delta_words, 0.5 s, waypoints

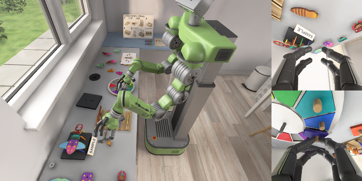R -125 782 811, -56 77 -31, 50 1 -86, 6, tips 18 -11 146, 18 12 146, -18 6 143, -18 -6 143. L -172 685 347, -51 77 -39, 61 0 -79, 25, tips 18 21 146, 18 -21 147, -18 -20 147, -18 20 147. Base. Camera 840, 1 70 72, 100 -2 0

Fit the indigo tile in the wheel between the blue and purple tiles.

R left 1 down 5 tipright 1 close 6t500512495i500482492m500488494r500512494 L right 0 open 1t500500500i500500500m500500500r500500500 B500500500
